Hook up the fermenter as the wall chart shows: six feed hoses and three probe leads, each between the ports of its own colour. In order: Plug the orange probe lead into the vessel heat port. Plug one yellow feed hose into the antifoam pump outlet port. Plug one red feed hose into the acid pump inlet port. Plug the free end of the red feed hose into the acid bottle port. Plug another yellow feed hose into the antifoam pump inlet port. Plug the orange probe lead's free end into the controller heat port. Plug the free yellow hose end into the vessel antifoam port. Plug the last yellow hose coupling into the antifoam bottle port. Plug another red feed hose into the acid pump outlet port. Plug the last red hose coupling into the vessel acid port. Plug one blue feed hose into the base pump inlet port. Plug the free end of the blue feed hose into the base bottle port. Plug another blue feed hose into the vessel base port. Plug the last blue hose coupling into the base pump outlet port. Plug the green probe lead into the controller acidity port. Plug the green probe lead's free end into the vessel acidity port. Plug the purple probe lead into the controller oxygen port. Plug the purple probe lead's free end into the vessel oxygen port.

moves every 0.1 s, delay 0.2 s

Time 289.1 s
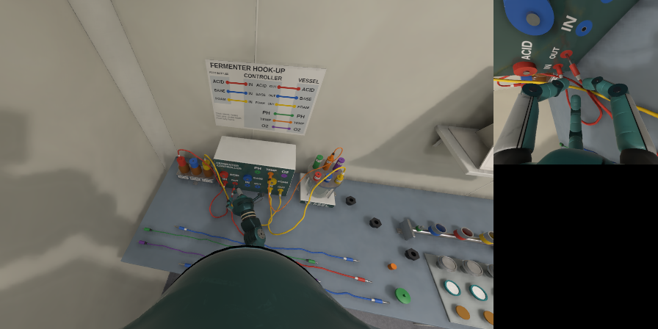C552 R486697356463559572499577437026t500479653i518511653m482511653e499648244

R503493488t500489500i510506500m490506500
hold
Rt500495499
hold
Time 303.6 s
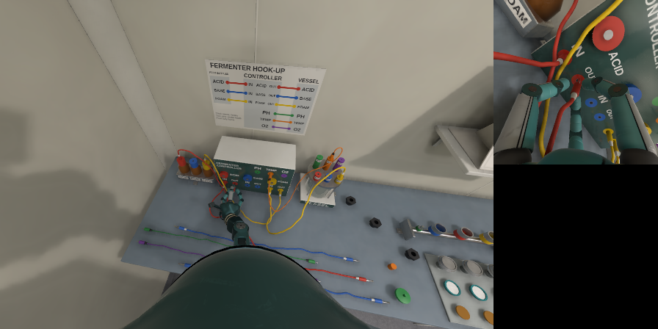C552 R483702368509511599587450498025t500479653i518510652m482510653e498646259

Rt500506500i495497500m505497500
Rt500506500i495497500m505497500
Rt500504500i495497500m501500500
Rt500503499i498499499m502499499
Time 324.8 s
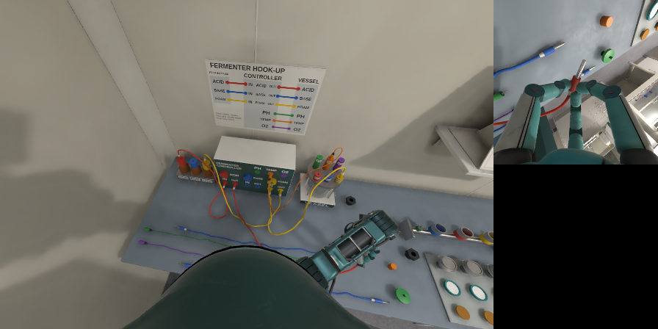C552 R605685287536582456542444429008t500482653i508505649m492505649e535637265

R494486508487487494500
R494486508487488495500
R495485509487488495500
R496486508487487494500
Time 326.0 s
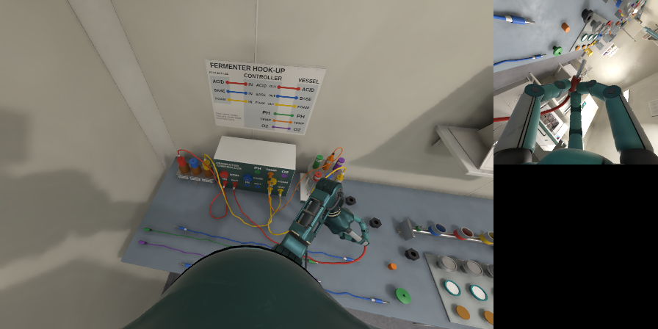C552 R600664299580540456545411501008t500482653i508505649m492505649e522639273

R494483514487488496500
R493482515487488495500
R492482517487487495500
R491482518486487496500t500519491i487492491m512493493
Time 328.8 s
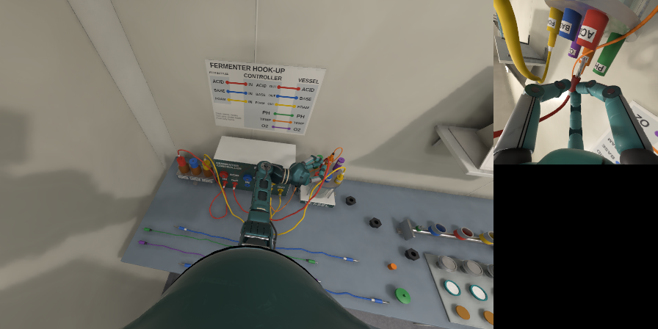C552 R574649368587504550452483586007t500482653i508505649m492504649e506634289

Ri488491491m509494494
Ri488491491m509494494
Ri488491491m509494494
Ri488491491m509494494
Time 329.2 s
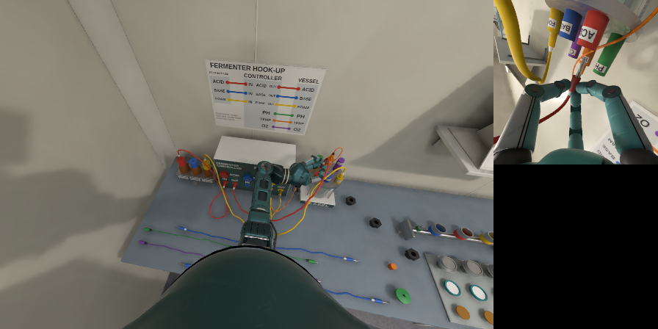C552 R575649367587504550452483586008t500482653i508505649m492505649e506634289

Ri488491491m509494495
Ri488491491m509494495
Ri488491491m509494495
Ri488491491m509494494
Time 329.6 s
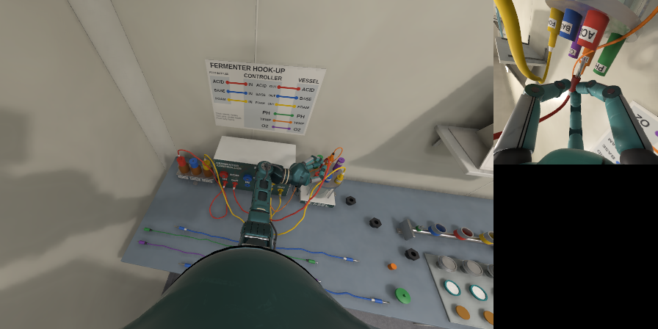C552 R575649367587504550452483586008t500482653i508505649m492505649e506634289

Ri488491491m509494494
R500501500498500501500i488491491m509494494
R501503499494500502500i488491491m509494494
R501504498494500502500i488491491m509494494
R501505498i488491491m509494494
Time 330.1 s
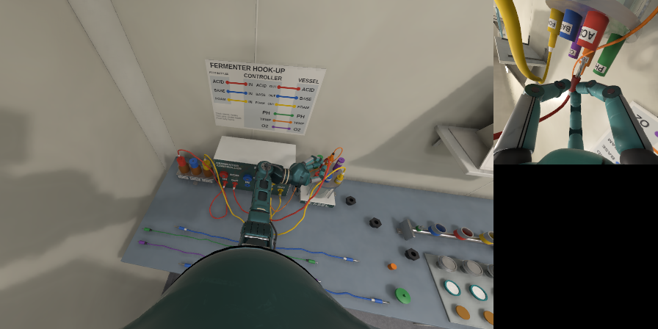C552 R575649367587505550452483586008t500482653i508505649m492505649e506634289

R500506499i488491491m509494495
R500505500i488491491m508494495
R500504500i488491491m508494495
R500505500i488493492m512493492
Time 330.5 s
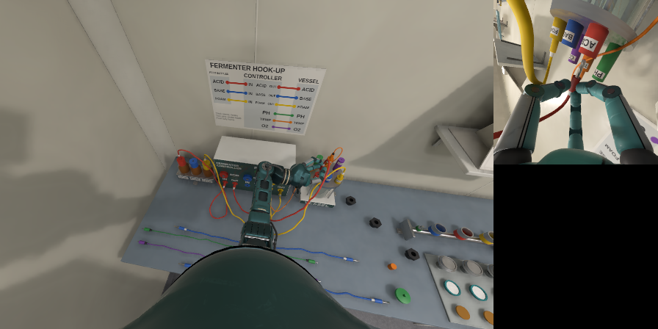C552 R575651367587509549452488587008t500482653i508505649m492505649e506634289

R500504500
hold
hold
Rt500520490i485492490m514492490
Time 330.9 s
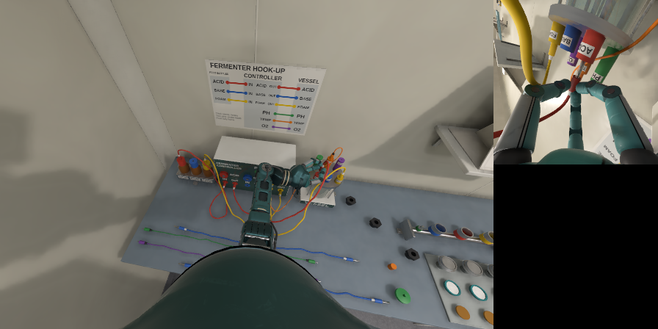C552 R575653367587509549452487587008t500482653i508505649m492504649e506634290

Rt500522489i483490488m516490489
R499502499
R499505500t500525486i480488484m520489485
R500508500t500528484i477487481m522487482
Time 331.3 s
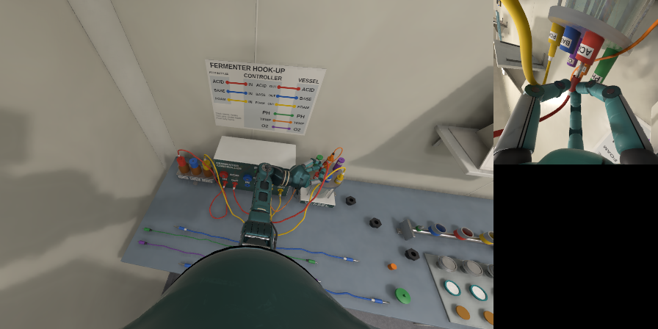C552 R575654367586509549452487587007t500482653i508505650m493504649e506634289

R500508500t500529483i476486480m524486481
R500508499499500501500
hold
hold
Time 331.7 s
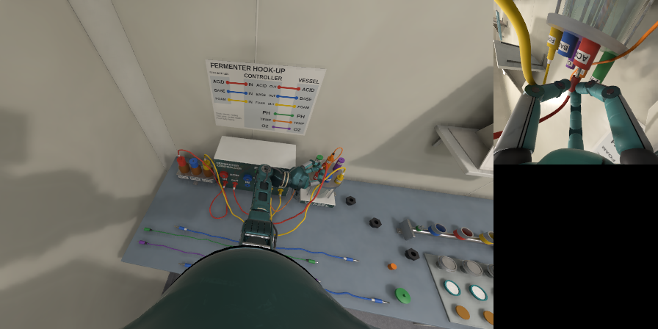C552 R575656367587509549452487587007t500482653i507504649m493504649e507633291

hold
hold
R501506500t500533479i472484474m527484475
R501511500t500537475i468482468m531482469
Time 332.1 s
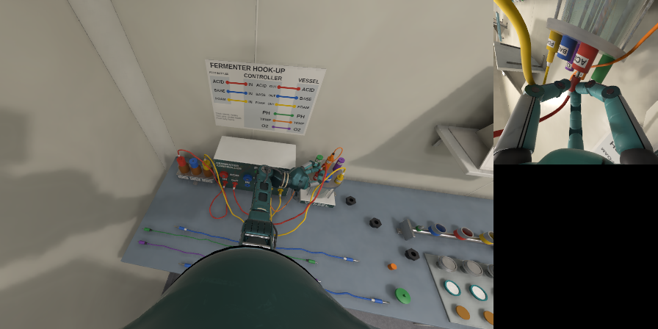C552 R575657367586510549452487587006t500482653i508504650m493504649e506633290

R500516499t500537474i468481467m532482468
R499519499t500538474
R501518499
R503514500
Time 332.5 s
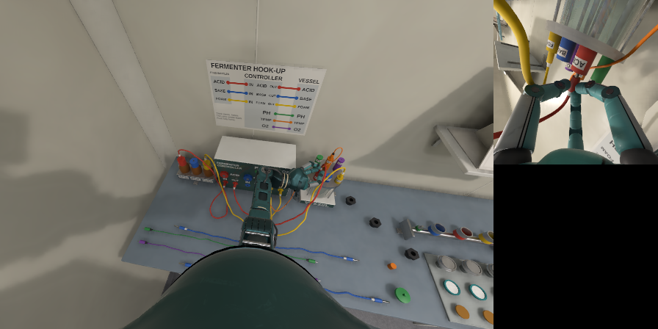C552 R575658368587507549452486587006t500482653i507504649m493504649e507633293

R502508501
R501508502
hold
hold
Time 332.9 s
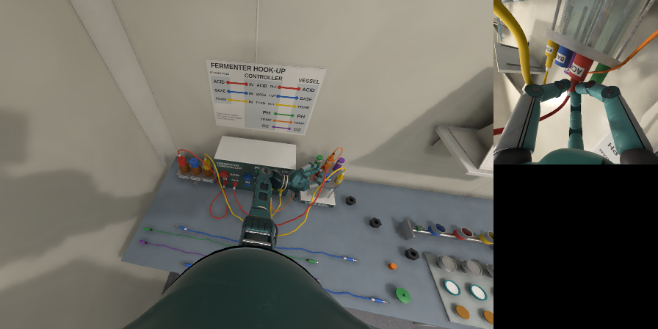C552 R575660368587508549452487587006t500482653i507504649m493504649e508632293

hold
R501503501
R501499500t500530481i475486477m525486478
R501497499t500512493i494496494m506497495
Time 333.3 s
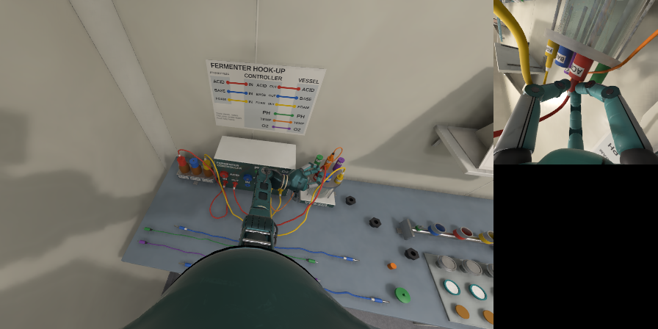C552 R575660368587509549452487587006t500482653i507504649m493504649e507632294

R500496499t500497499i510506502m489506503
R498494498t500494500i514508503m486508504
R496492497t500494500i515509504m484509505
R491493495i508505502m491505502
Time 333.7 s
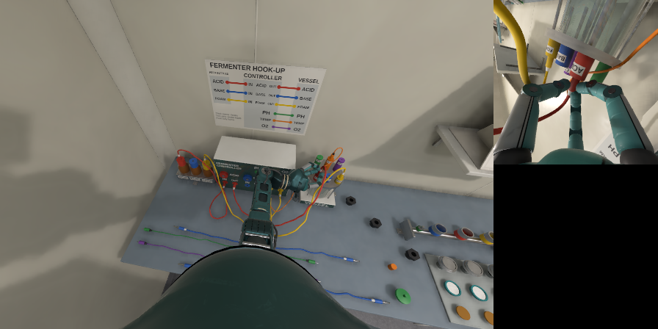C552 R575659366586510549452488587013t500480652i511506650m490506649e506633290

R487494493t500499500i502501501m498501501
R486493493t500501500
R488492493
R493494495
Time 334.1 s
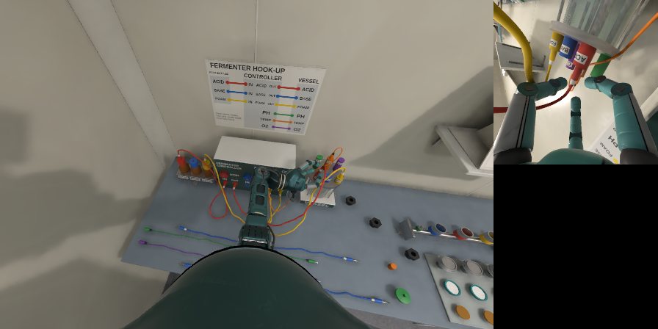C552 R570656364586510549452488587033t500475652i522512653m479512653e505636287

hold
hold
hold
hold
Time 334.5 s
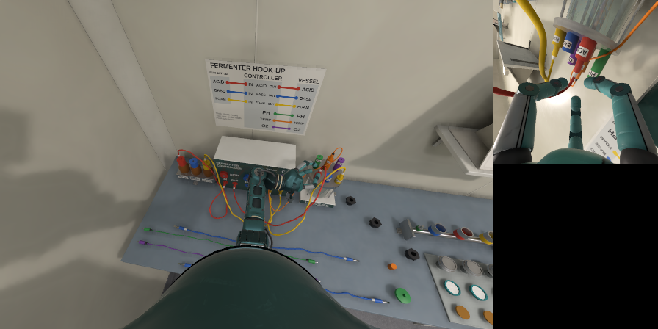C552 R568654363586510549452488587031t500476652i521512653m479512653e503637284

hold
R495493500
R489485499
R483479498
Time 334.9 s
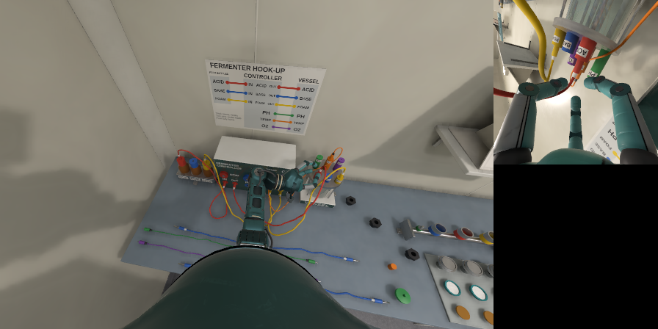C552 R568654363586510549452488587031t500476652i521512653m480512653e503637284

R480475497
R479474497
R481475496t500502500i497498499m503498499
R485478493498499500500t500504499i494496498m506496498
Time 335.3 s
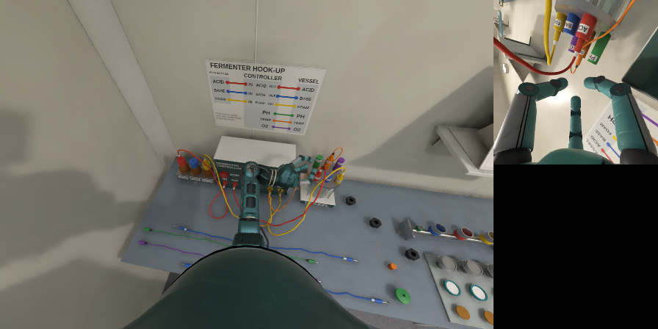C552 R560644362586510549452488587031t500476652i521512653m480512653e500638283

R491482489496497501500t500515493i480489489m520489489
R502488481492495503500t500502500i497498499m502499499
R511495474488493505500t500510496i488493493m512493493
R517498469487492505500t500493504i509505506m491505506
